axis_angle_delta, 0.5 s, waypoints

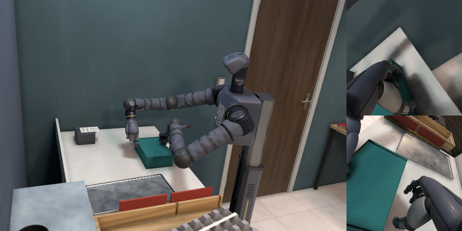R 574 -99 97, -11 -18 -98, -17 97 -16, 41, tips 15 9 124, 15 85 125, 6 44 75, -10 40 66, -21 39 59. L 377 -125 59, -2 -1 -100, -32 95 0, 40, tips 15 -10 124, 15 -86 125, 6 -44 74, -10 -40 66, -22 -39 60. Base. Camera 567 1614 932, -11 -93 -36, -99 8 10

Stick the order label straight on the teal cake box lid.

right position: 7.0 -6.1 -0.5; rotation: 0.65 -0.37 -0.66 34.2; gripper: 1.5; thumb: 0.0 1.8 0.0; index: 0.0 -1.7 0.0; middle: 0.0 0.0 0.0; ring: 0.0 0.0 0.0; little: 0.0 0.0 0.0
left position: -0.5 3.5 4.0; rotation: -0.23 -0.03 0.97 6.7; gripper: 2.3; thumb: 0.0 -1.2 0.0; index: 0.1 1.5 -0.1; middle: 0.0 0.0 0.0; ring: 0.0 0.0 -0.1; little: 0.0 0.0 -0.2
base: 0.0 0.0 0.0
